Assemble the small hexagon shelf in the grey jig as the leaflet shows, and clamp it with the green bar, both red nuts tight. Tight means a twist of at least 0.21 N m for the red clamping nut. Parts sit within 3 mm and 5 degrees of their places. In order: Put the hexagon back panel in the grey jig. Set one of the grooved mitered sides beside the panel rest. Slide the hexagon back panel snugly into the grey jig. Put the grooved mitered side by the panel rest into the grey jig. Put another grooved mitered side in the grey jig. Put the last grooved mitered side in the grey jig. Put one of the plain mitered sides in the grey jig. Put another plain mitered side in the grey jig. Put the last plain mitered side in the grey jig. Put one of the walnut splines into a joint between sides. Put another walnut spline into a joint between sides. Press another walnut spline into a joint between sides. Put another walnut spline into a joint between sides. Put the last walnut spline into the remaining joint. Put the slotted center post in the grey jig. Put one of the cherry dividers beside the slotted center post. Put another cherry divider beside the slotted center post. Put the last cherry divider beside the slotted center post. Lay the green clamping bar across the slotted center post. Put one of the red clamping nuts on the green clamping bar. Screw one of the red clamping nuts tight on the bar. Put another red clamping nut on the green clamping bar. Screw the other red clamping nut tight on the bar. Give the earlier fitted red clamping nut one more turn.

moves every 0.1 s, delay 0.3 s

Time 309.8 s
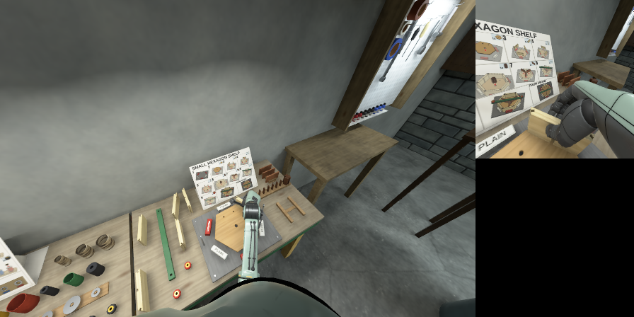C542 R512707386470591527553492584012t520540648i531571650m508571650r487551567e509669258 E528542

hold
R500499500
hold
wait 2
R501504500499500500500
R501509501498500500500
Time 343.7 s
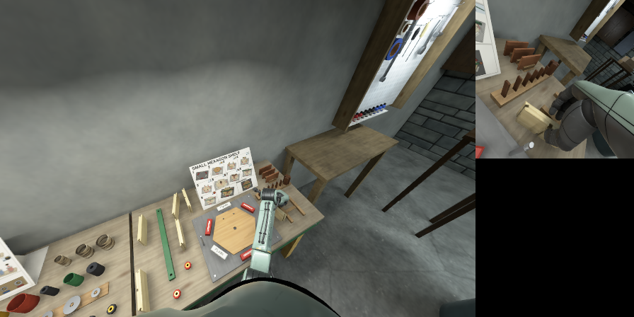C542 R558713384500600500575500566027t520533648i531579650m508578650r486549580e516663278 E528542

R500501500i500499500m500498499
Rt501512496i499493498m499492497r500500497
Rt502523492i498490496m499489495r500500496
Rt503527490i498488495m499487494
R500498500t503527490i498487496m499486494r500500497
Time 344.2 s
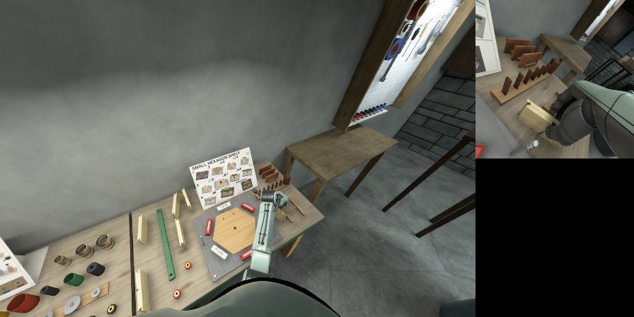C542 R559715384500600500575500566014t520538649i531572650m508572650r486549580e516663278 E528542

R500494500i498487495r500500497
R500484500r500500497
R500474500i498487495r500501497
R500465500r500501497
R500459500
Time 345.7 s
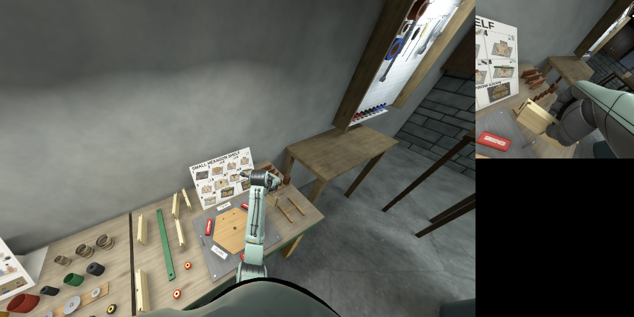C542 R538676384500600500565499576011t520540648i530571650m507570650r486551567e512661283 E528542

R477538500499495501500
R489541500
R496539500
R499533500
R500523499501500500500
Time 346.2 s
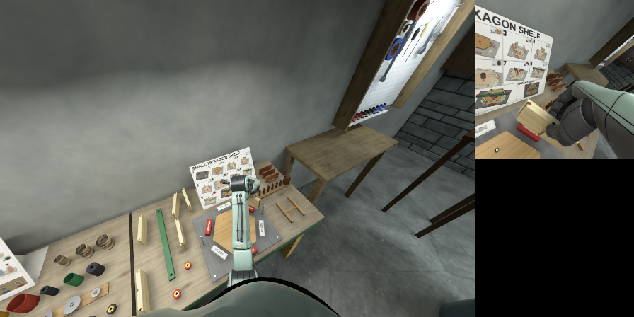C542 R516690385500600499553501585011t520540648i530571650m508570650r486551567e506664276 E528542

R501513499
hold
R500501500
hold
hold
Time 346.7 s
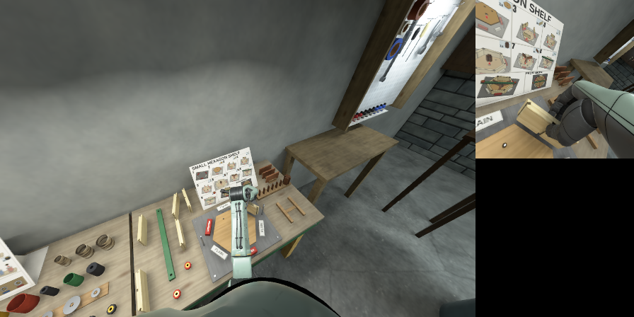C542 R515703385500600500553500585011t520540648i530571650m508570650r486551567e506665273 E528542

R501504500501499500500
R501508500502499499500
R500511499
R500513499
R500514500
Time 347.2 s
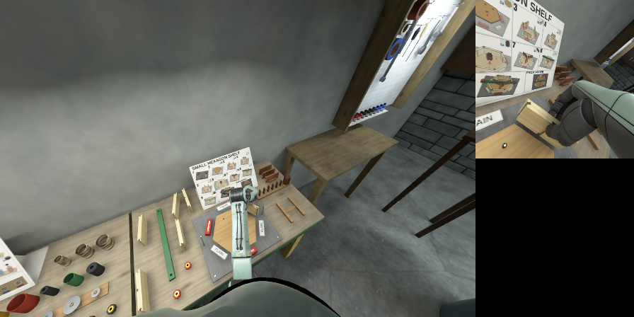C542 R515705385500600501552499585011t520540648i530571650m508570650r486551567e506665272 E528542

R500513500
R500507500
hold
hold
R500500500500499500500t501517494i499492497m499491496
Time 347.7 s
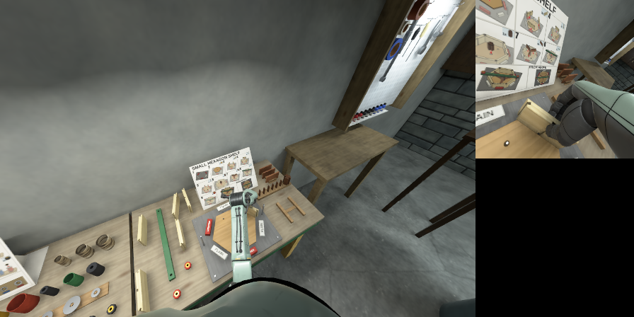C542 R515712385501600501552498585011t520540648i530571650m508570650r486551567e506666270 E528542

Rt500506498i500497499m500497499
Rt500499500i500501500m500501500
hold
Ri500501500m500501500
Rt500499500i500501500m500501500
Rt500497500i500503500m500503500
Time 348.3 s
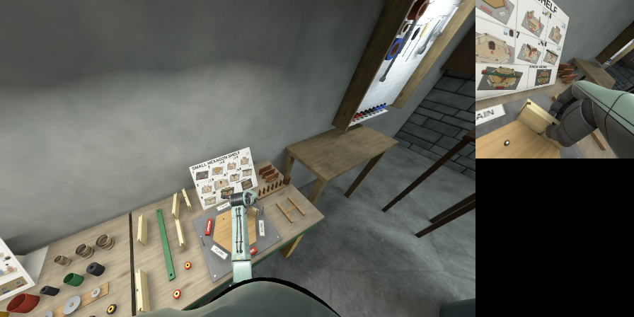C542 R515712385501600502551498586014t520538648i531572650m508572650r486551567e506666270 E528542

Rt500493500i500507500m500508500r500499503
Rt500493500i500507500m500508500r500499506
Rt500496500r500499507
Rr500499507
Rr500499506
Rt500499500i500501500r500498505
R500497500t500498500i500503500m500502500r500499503
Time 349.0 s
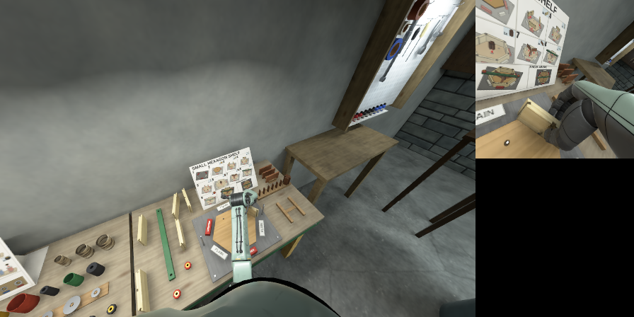C542 R515712385501600502551498586030t520531649i531580650m508581650r486550573e506666270 E528542

R500493500
R499483500
R495473501500501501500
R485464503501503502500
R474460504501504503500
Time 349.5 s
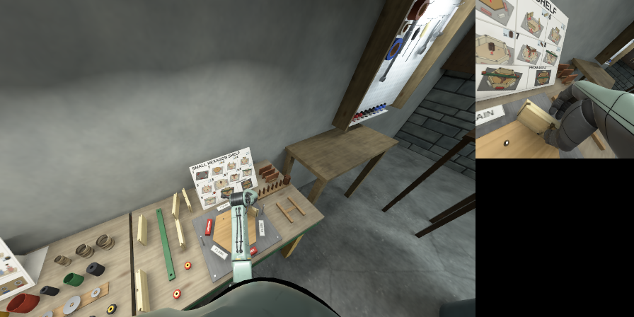C542 R515710385501600502551498586034t520530649i531583650m508583650r487548580e506666270 E528542

R463461505502506504500
R454464507503507505500
R449473507503507505500
R448483508503508505500
R448493508503508506500
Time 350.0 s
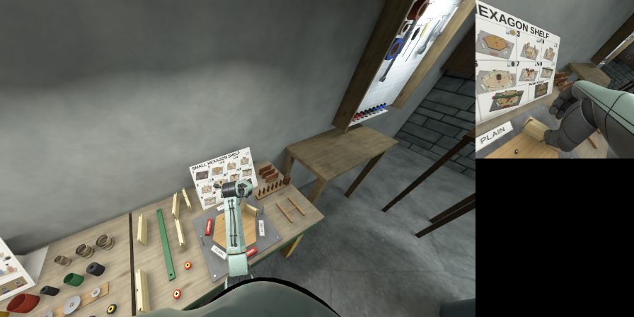C542 R501690387496600506558498581035t519529649i531583650m508583650r486548580e501663278 E528542

R448498508504507506500
R449500507504507505500
R449500507504508505500
R449500507504508505500
R449500507505508505500
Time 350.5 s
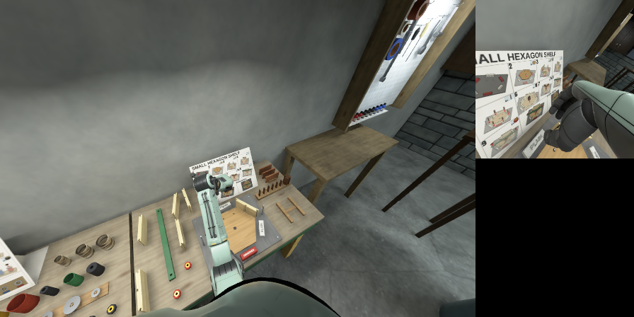C542 R475683391488598513569499573035t520529649i531583650m508583650r486548580e492660284 E528542

R448500507505507505500
R448500506505507504500
R449501506505508504500
R451504506505507504500
R458513506505506504500
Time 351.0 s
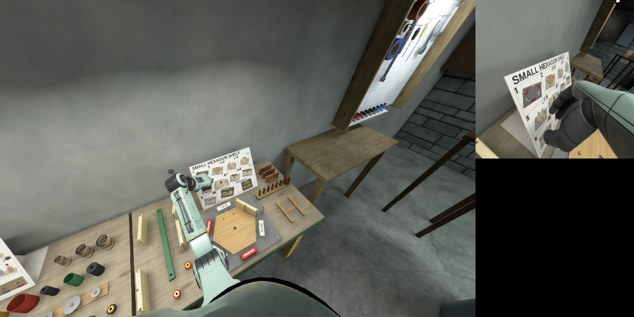C542 R446683396482596524579500561035t520529649i531583650m508583650r486548580e478654290 E528542

R468523504504505503500
R481532502
R493538501501501501500t500502500i500498500m500498499
R499537500t500503500m500497499
R501531500t501509498i500496499m500495498r500500498
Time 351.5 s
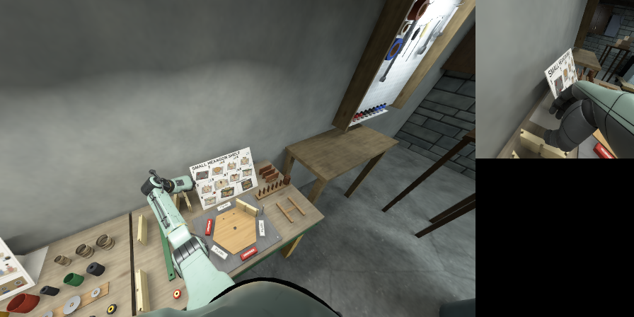C542 R422689399481592535587500550035t520529649i531583650m508583650r486548580e463644295 E528542

R501520500t500501500i500499500m499500500r500500501
R501510500m500501500r500500501
R501503500m500502501r500500501
hold
hold
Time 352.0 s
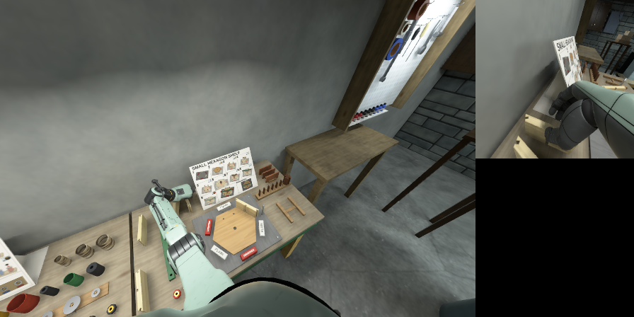C542 R419707400480591536587500549027t520534648i531580650m508580649r487548579e461641297 E528542

hold
R501509499
R502517498t500502500i500498500m500498500
R502518499t500505500i500494500m500495500
R501515500t500508500i500491500m500492500
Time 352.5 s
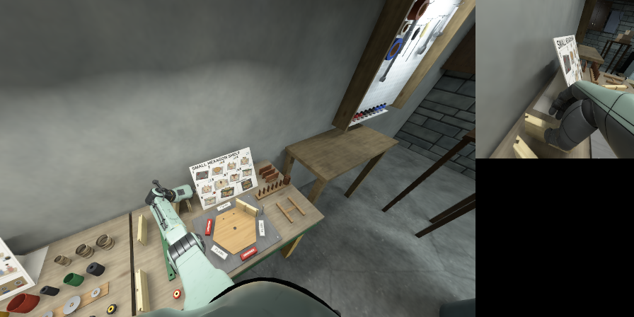C542 R419708400480591536587500549030t520532649i531581650m508581650r486548580e461641297 E528542

R500509499t500510500i500494500m500490500
Rt500504500i500494500m500495500
Rt500499500i500499500
Rt500509497i499494498m500496498r500500498
Rt502520493i498491496m499491496r500500496
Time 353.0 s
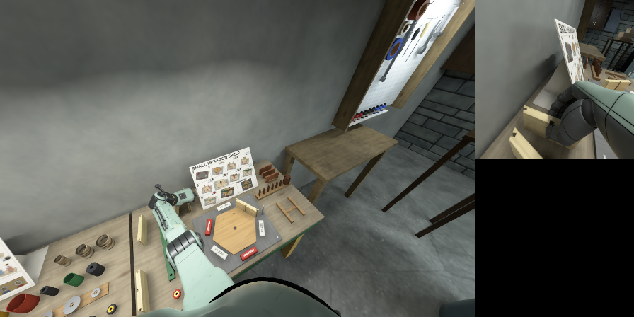C542 R420715399480591536587500549015t520539649i531573650m508573650r486548580e460639298 E528542

Rt503528489i498487495m499488494
Rt503526490m499488494r500500496
R501497500m499487494r500500497
R501492500i498487496r500500497
R500482500r500501497
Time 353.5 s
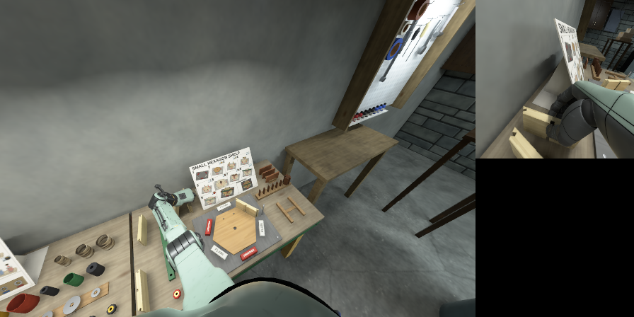C542 R420715399480591535587500549011t520541648i531571650m508572650r487549576e460639298 E528542

R500472500499499500500r500501497
R502468498499496501500
R506469496500493500500i498487495r500501497
R508473495500489500500
R510480493500485500500
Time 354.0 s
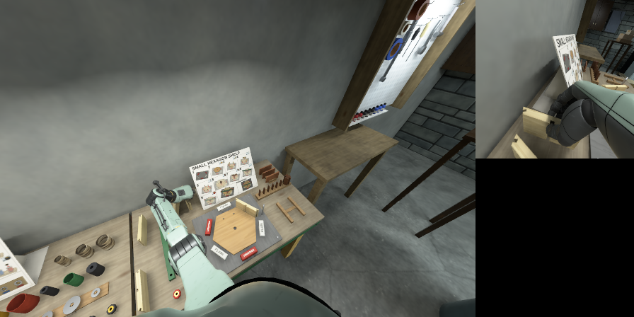C542 R420706399479592535587500550011t520541648i531571650m508572650r486550571e462642296 E528542

R513486491500482500500r500501498
R515492489501478500500
R517498487501475500500
R519503486500473501500
R519504487500473501500
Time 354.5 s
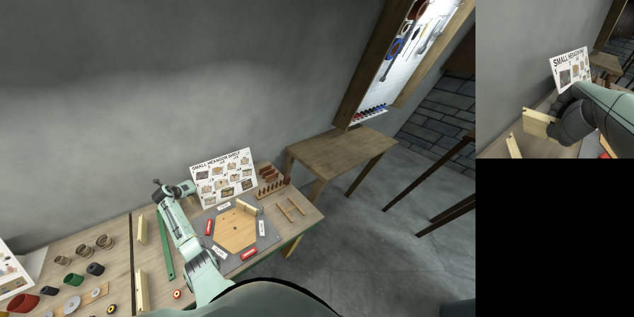C542 R426694394470592526566500575011t519541648i531571650m508572650r486551568e477656285 E528542

R518504488500473500500
R517504488500473500500
R516505488500474501500
R516505488500475501500
R517506487500474501500
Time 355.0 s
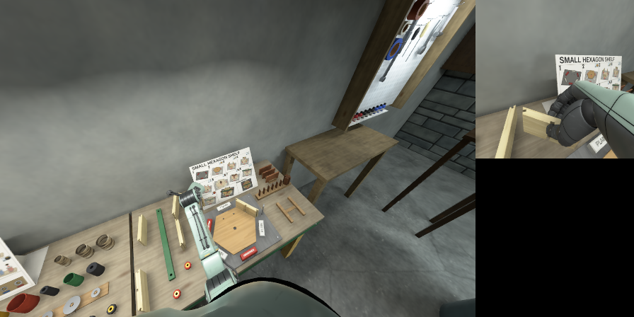C542 R435696386461592508520500598011t519541648i531571650m508572650r486551567e492663275 E528542

R517506488500473501500
R516507488499473500500
R516506487499473500500
R516505487499472500500
R516505487499472500500
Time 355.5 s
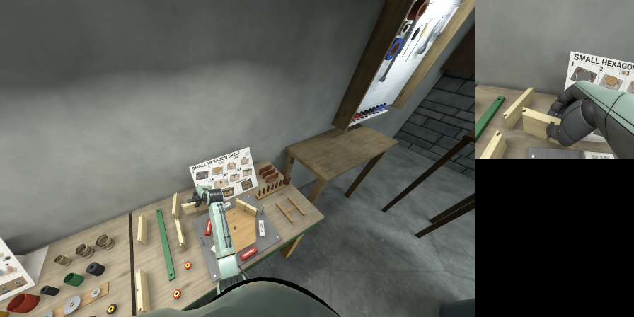C542 R444699378461591488470500595011t519541648i531571650m508572650r486551567e499664275 E528542

R516505487499473500500
R516505487499473500500
R516504487499472500500
R515503486499472500500
R515502486499473499500
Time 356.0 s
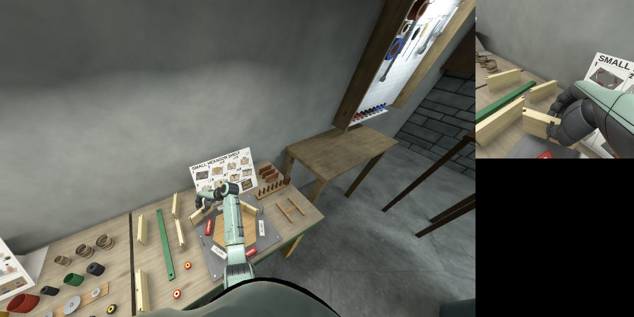C542 R453702370472592471426499567011t519541648i531571650m508572650r486551567e503661284 E528542

R515502486498473499500
R514501487498474499500
R513501488499476499500
R510501491499482499500
R505500494499490499500
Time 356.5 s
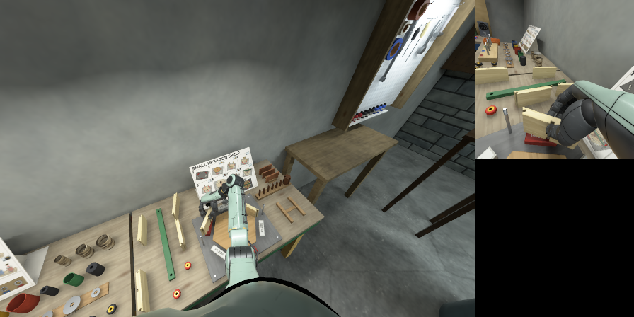C542 R462703362490592461402499522011t519541648i531571650m508572650r486551567e504655296 E528542

R502499497499495499500
R501499499
hold
hold
hold
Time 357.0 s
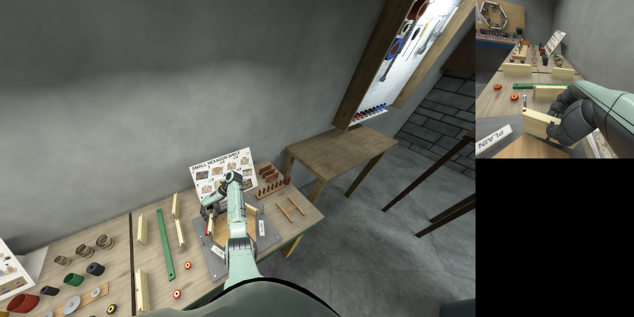C542 R465703359498592460400500503011t519541648i531571650m508572650r486551567e503652300 E528542

R501502500499502501500
R501505500498504503500
R501508500498503503500
R501509500499502501500
R501510500
R500512499
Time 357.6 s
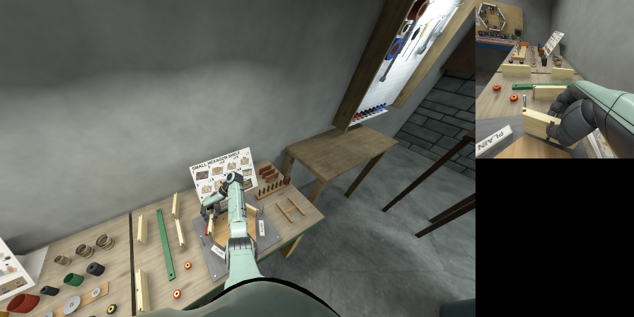C542 R466705359495591458400497507011t519541648i531571650m508572650r486551567e504652300 E528542

R500512500
R500511500
R500507500
hold
hold
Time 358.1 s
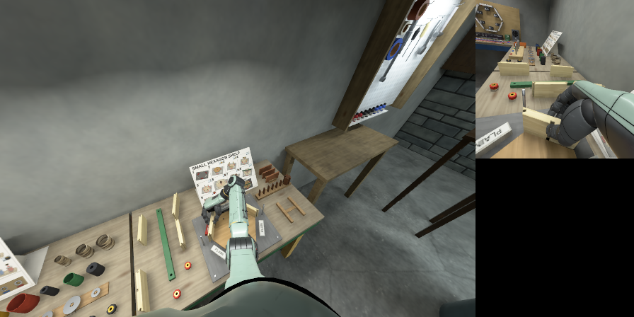C542 R466711359494590457400497508011t519541648i531571650m508572649r486551567e504652300 E528542

R500500501
hold
hold
Rt503519494i498490497m500490496
Rt501506498i499497499m500497499
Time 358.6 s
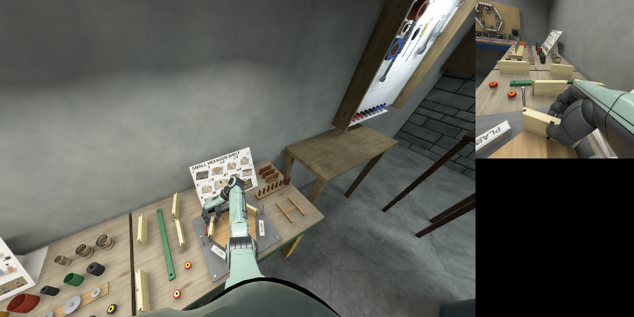C542 R466712359494590458400497508011t520541648i531571650m508572649r486551567e504652301 E528542

Rt500499500i500501500m499500500
Rm499501500
Ri500501500
Rt500500499i500501500m500501500
Rt500497500i500503500m500503500
Rt500493500i500508499m501507499r500499504
R500500501500500501500t500492501i500507500m501507500r500497507
Rt500495501m500504500r500497508
R501499500r500499507
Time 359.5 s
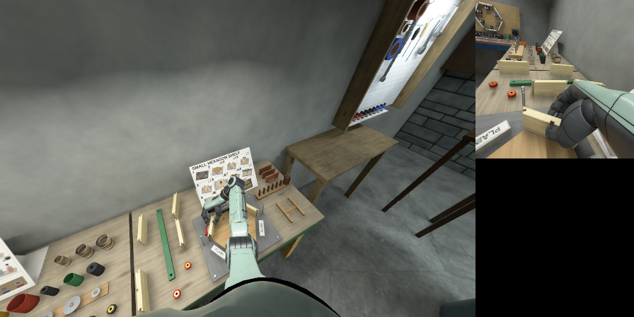C542 R466712359494590458400497508018t520538648i531574650m508575650r486551567e504652301 E528542

R500497499t500498500i500503500m500503500r500500505
R500493499t500498500r500500504
R499483499
R497473497
R489469489501497499500
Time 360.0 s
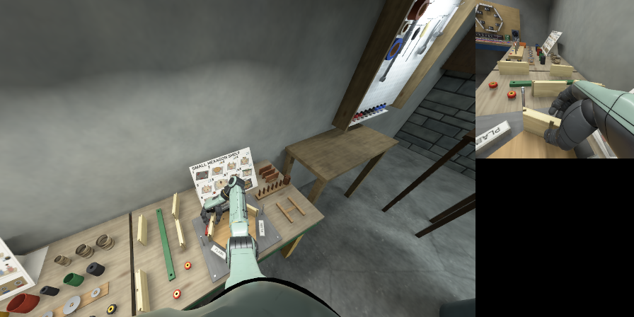C542 R466711359493590458400496508033t519530649i531583650m508583650r487548578e504652301 E528542

R481471479501495499500
R473481470502494500500
R467491464503492500500
R464497461502491500500
R463499460502491500500
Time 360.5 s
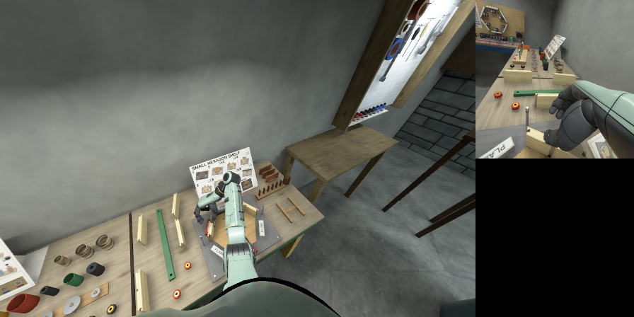C542 R458697351497592461400497502035t519529649i531583650m508584650r487548580e501656293 E528542

R463501460503491500500
R464502460503491501500
R464504460502492501500
R464505460502492501500
R464507460503491501500
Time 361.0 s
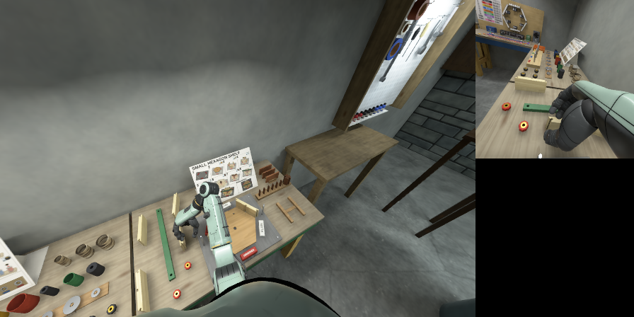C542 R438696329504594467401499484035t519529649i531583650m508584650r487548580e494662279 E528542

R464509461503491501500
R463511461503492501500
R463512461503492502500
R464511460503492502500
R465510461503492502500
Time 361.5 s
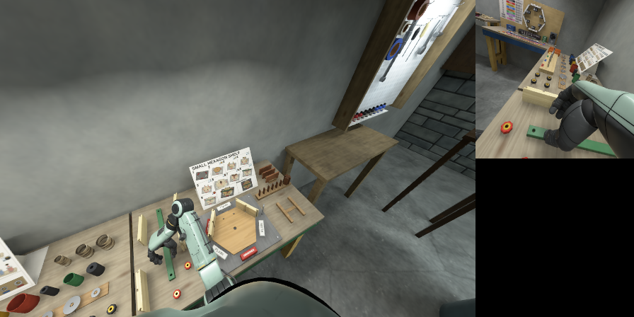C542 R420700310509596473405500469035t519529649i531583650m508584650r487548580e490664271 E528542

R468509465503492502500
R473507471502493502500t500502500i500498500m500498500
R482504481501496502500t500503500i500499500m500499500
R490503490t501509498i500496499m500497499r500500498
R496502496500500501500t500501500i500499500m500499500r500501500
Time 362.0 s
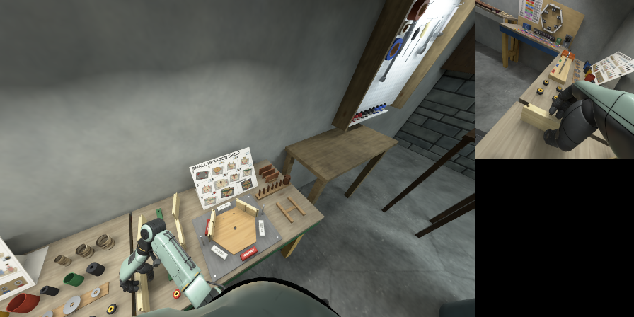C542 R401706289511597481411501454035t519529649i531583650m508584650r487548580e485665264 E528542

Ri500499500m500499500r500500501
Rr500500501
hold
hold
R500509502
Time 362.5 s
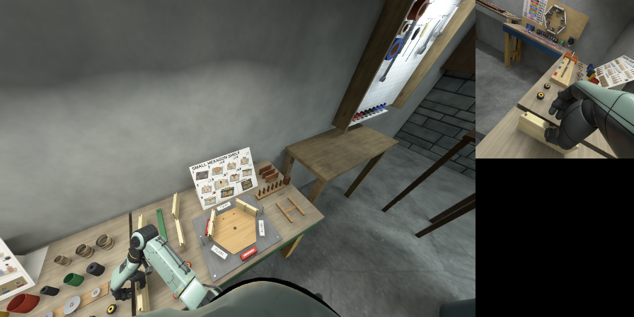C542 R397707285510598482412500452030t519532649i531581650m508581650r487548580e483665263 E528542

R499517504500499500500t500502500i500499500m500499500
R499518503t500506500i500495500m500495500
R500516501t500509500i500492500m500492500
R500510500t500507500i500490500m500490500
Ri500495500m500495500
Rt500501500i500499500m500501500
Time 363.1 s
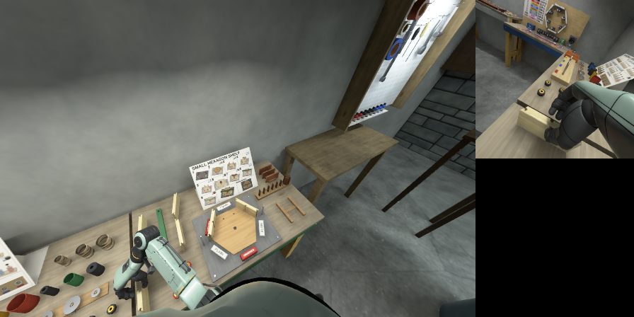C542 R397713286510598481413500451027t520534649i531579650m508580650r487548580e482664263 E528542

Rt501512496i499497498m500497498r500500499
Rt502522492i498491497m499492496r500500496
Rt503528489i498487495m499487494
R501499500t503525490i498486495r500500496
R501496500i498485495m499486494r500500497
